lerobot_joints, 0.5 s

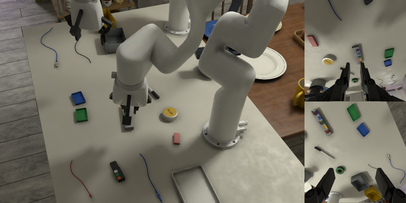R joints 33 12 8 104 0 64 -22, 464 18 224, -1 4 -100, 89 -46 -3, 89. L joints -33 -29 30 155 36 58 49, 364 288 146, 0 -27 -96, 97 -23 7, 24. Camera 444 1063 937, -13 -70 -70, -98 17 2
{"right_j1.pos": 32.7, "right_j2.pos": 11.6, "right_j3.pos": 7.9, "right_j4.pos": 103.6, "right_j5.pos": 0.4, "right_j6.pos": 64.1, "right_j7.pos": -22.3, "right_grip.pos": 100, "left_j1.pos": -32.7, "left_j2.pos": -28.9, "left_j3.pos": 30.2, "left_j4.pos": 155.0, "left_j5.pos": 35.9, "left_j6.pos": 57.9, "left_j7.pos": 48.6, "left_grip.pos": 27}

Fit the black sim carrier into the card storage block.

{"right_j1.pos": 32.7, "right_j2.pos": 11.6, "right_j3.pos": 7.9, "right_j4.pos": 103.6, "right_j5.pos": 0.4, "right_j6.pos": 64.1, "right_j7.pos": -22.3, "right_grip.pos": 100, "left_j1.pos": -30.8, "left_j2.pos": -15.5, "left_j3.pos": 37.7, "left_j4.pos": 158.4, "left_j5.pos": 46.2, "left_j6.pos": 41.9, "left_j7.pos": 57.9, "left_grip.pos": 27}
